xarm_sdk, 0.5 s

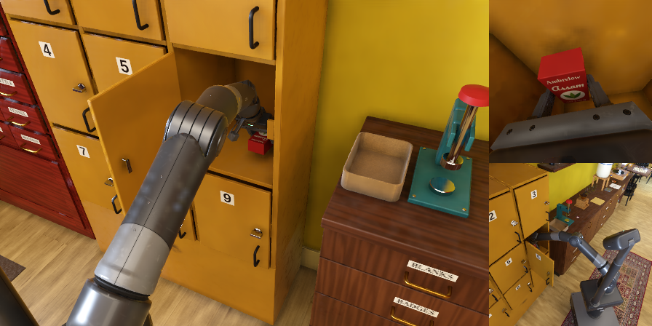R 602 648 57, 38 21 -90, -65 76 -9, 60. Camera 214 -331 811, 24 74 -63, 94 -33 -3
arm.set_servo_cartesian([601.5, 648.2, 57.4, -174.2, 25.2, -137.1])
arm.set_gripper_position(463)

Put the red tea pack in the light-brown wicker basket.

arm.set_servo_cartesian([502.1, 575.3, 108.2, -172.8, 14.1, -130.6])
arm.set_gripper_position(386)
